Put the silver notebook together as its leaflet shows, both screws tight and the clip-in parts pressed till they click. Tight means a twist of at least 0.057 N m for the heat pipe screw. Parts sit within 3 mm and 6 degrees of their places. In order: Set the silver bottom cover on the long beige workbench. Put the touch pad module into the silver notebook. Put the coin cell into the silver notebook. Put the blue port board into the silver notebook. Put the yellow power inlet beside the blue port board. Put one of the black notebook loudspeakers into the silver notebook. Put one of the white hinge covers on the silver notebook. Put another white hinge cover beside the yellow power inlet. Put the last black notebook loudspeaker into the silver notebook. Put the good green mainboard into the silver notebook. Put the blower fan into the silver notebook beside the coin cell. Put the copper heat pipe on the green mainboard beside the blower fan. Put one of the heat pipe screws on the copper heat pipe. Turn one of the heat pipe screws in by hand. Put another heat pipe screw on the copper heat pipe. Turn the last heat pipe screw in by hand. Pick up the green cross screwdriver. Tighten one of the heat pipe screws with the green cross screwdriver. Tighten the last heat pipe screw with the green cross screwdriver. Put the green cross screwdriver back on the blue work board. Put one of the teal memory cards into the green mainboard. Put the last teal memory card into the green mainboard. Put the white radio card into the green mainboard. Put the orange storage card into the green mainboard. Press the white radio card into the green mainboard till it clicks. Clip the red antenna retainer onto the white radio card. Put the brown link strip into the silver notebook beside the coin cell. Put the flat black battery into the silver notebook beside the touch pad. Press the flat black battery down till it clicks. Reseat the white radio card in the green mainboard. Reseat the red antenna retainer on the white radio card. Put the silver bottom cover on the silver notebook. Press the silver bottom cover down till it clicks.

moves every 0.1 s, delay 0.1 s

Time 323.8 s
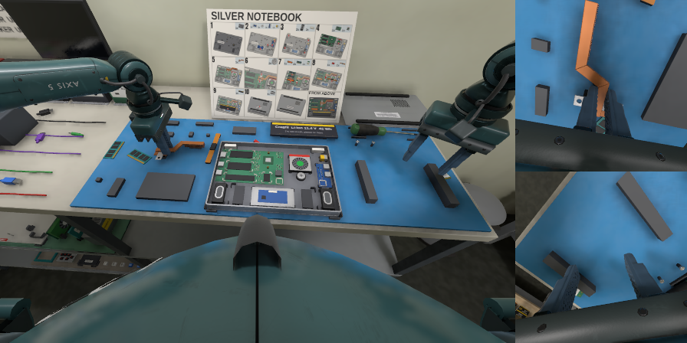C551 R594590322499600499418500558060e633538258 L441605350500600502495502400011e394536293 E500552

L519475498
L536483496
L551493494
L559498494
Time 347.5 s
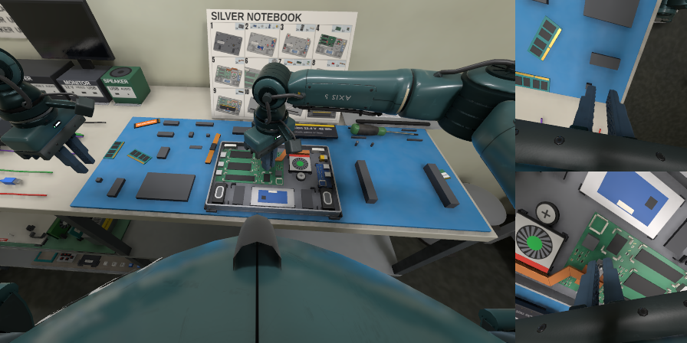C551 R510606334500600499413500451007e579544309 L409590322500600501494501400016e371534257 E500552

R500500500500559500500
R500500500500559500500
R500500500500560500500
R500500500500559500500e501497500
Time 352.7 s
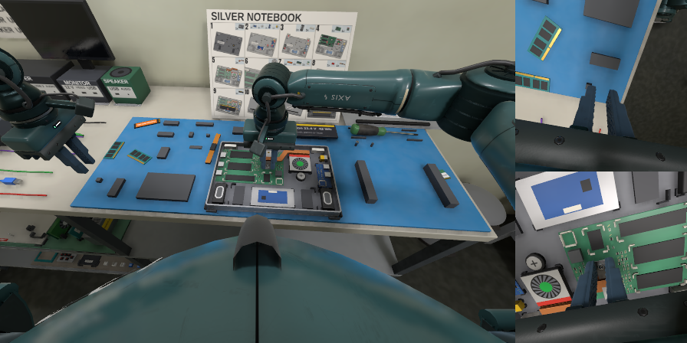C551 R510606335500600499400500499012e579544309 L409590322500600501494501400016e371534257 E500552

R500500500500446501488
R500500500500466500500
R500500500500487499500
hold
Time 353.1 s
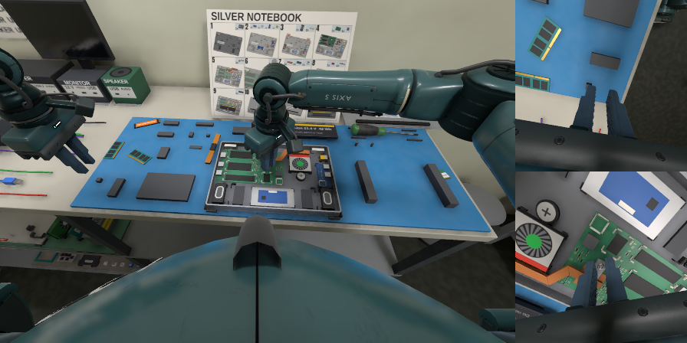C551 R510606334500600499427499432012e580544309 L409590322500600501494501400016e371534257 E500552

hold
R500500500
R500500500500505500500
R500500500500525500500
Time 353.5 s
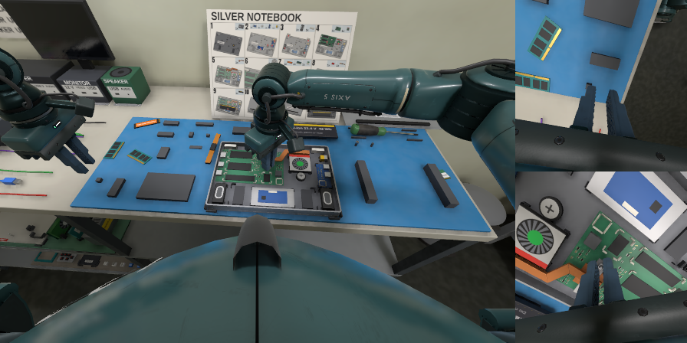C551 R510606335500600499428499431007e579544309 L409590322500600501494501400016e371534257 E500552

R500500500500547500500
R500500500500557500500
R500500500500558500500e501497500
R500500500500559500500
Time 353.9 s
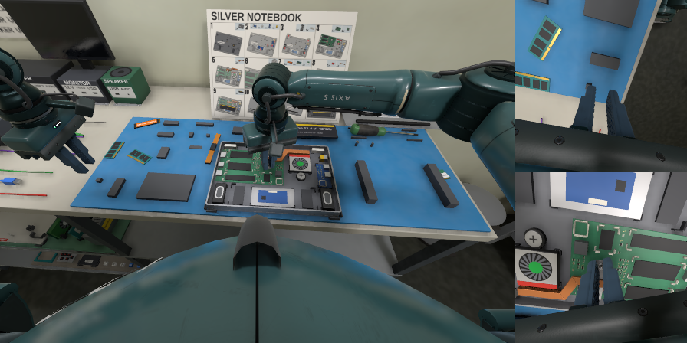C551 R510606335500600499400500494007e579544309 L409590322500600501494501400016e371534257 E500551

R500500500500559500500
R500500500500559500500
R500500500500559500500
R500500500500559500500
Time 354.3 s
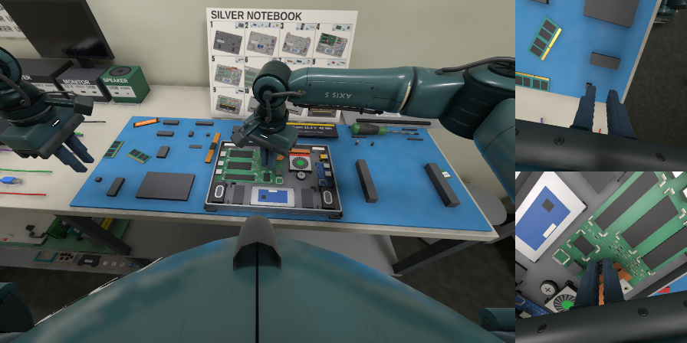C551 R510605335500600498432501574007e580543309 L409590322500600501494501400016e371534257 E500552

R500500500500557499500
R500500500500542499500
R500500500500528500500
R500500500500521500500
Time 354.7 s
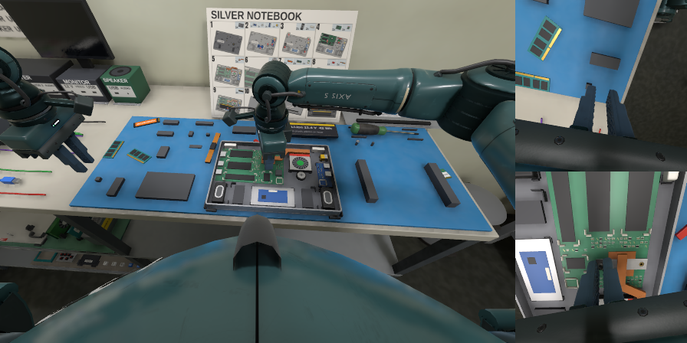C551 R510605335500600498499502600007e580544309 L409590322500600501494501400016e371534257 E500552

R500500500500519500500
R500500500500519500500
R500500500500522500500
R500500500500536500500
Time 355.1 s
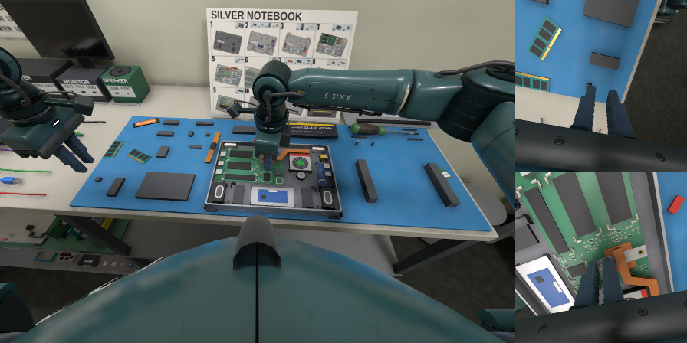C551 R510605335500600498525502597007e580544309 L409590322500600501494501400016e371534257 E500552

R500500500500551500500
R500500500500557500500
R500500500500559499500e500497500
R500500500500559499500
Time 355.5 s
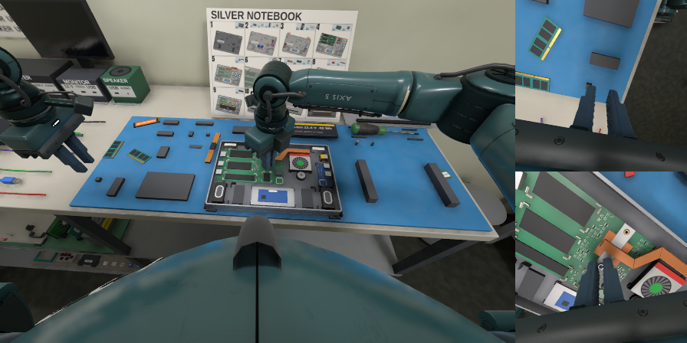C551 R510605335499600499581501559007e580545309 L409590322500600501494501400016e371534257 E500552

R500500500500559499500
R500500500500559500500
R500499500500559500500
R500499500500559500500
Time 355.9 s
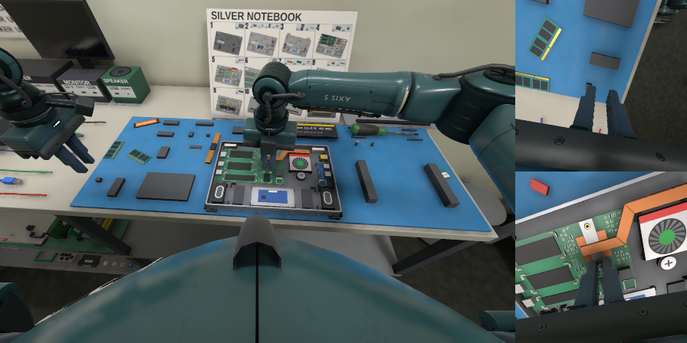C551 R510606335500600499593500463007e580546309 L409590322500600501494501400016e371534257 E500552

R500499500500559500500
R500499500500559499500
R500499500500555499500
R500499500500535500500
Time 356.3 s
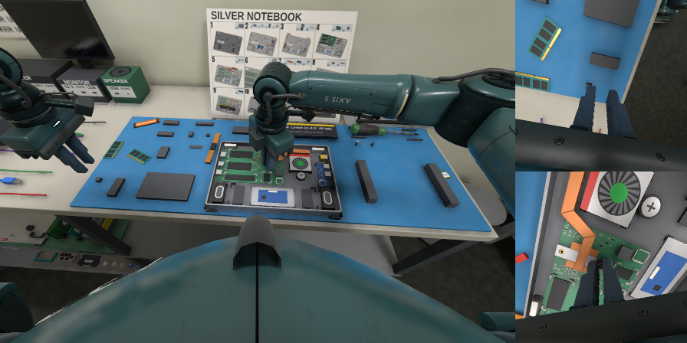C551 R510606335500600499540499408007e580547309 L409590322500600501494501400016e371534257 E500552

hold
hold
hold
hold
hold
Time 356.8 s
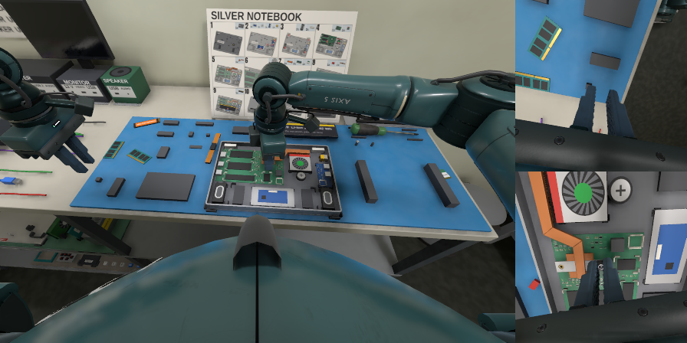C551 R510606335500600499510499401007e580547308 L409590322500600501494501400016e371534257 E500552

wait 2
R500498500500476500510
R500498500500451500505
R500498500500442500500
R500501500500442500500
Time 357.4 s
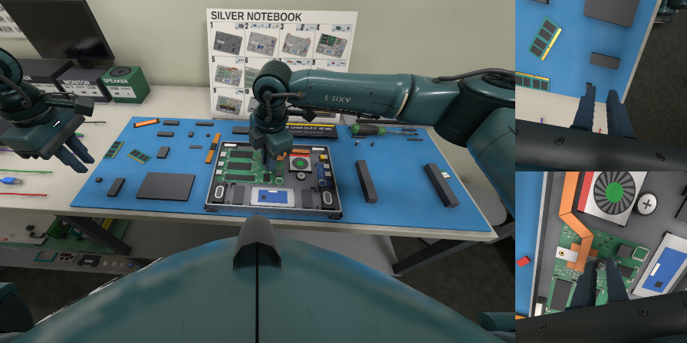C551 R510605335500600499554499416012e580547309 L409590322500600501494501400016e371534257 E500552

R500501500500442500500
R500500500500442500500
R500500499500442500500
R500501500500441500500
